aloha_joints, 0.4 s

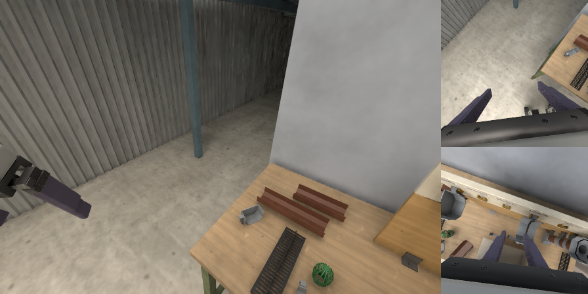R joints 87 112 -61 79 83 -103 0, 205 -744 384, 15 -16 -98, -57 -82 5, 47. L joints 144 69 -117 131 -78 86 -122, 389 280 393, 34 0 -94, 0 -100 0, 128. Torso joints 389. Base. Camera 159 -10 658, 83 -9 -54, -11 -99 0
[2.509, 1.210, -2.040, 2.283, -1.363, 1.508, -2.123, 1.00, 1.519, 1.954, -1.072, 1.377, 1.449, -1.799, -0.001, 0.37, 0.389, 0.000, 0.000, 0.000]

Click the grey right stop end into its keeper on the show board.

[2.508, 1.212, -2.040, 2.285, -1.365, 1.507, -2.123, 1.00, 1.486, 1.985, -1.100, 1.765, 1.580, -1.795, 0.013, 0.48, 0.389, 0.000, 0.000, 0.000]
